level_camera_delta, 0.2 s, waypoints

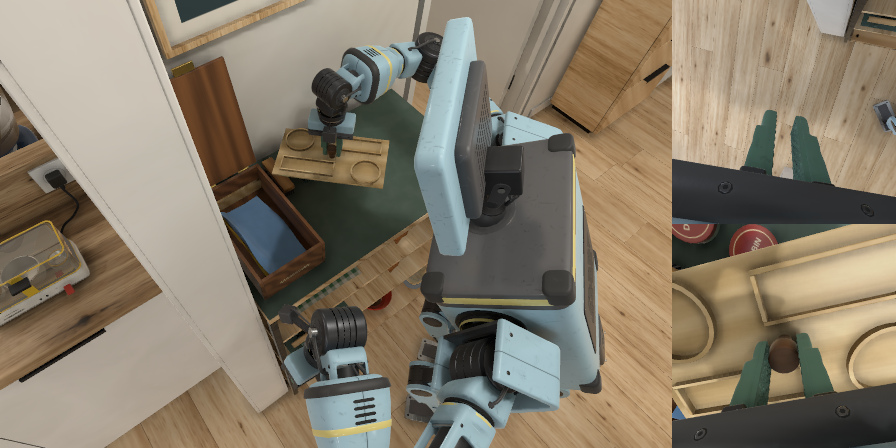R -9 925 809, 0 100 0, 99 0 -16, 25. L -61 877 214, -31 94 -10, 76 32 56, 16. Base. Camera 1918, 0 85 53, 100 0 0

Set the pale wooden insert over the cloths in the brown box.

R467484460499517501475 L500500500 B500500500
